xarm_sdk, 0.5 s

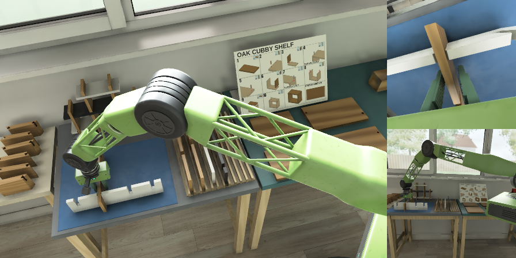R 1031 270 38, 0 0 -100, 70 71 0, 29. Base. Camera 340 558 1099, 39 -51 -76, -84 -54 -7
arm.set_servo_cartesian([1031.5, 270.4, 38.2, -179.9, 0.1, 135.4])
arm.set_gripper_position(236)
base.move(0.0, 0.0, 0.0)

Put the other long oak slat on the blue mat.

arm.set_servo_cartesian([1031.1, 270.0, 57.2, -179.9, 0.0, 135.4])
arm.set_gripper_position(291)
base.move(0.1, 0.0, 0.0)
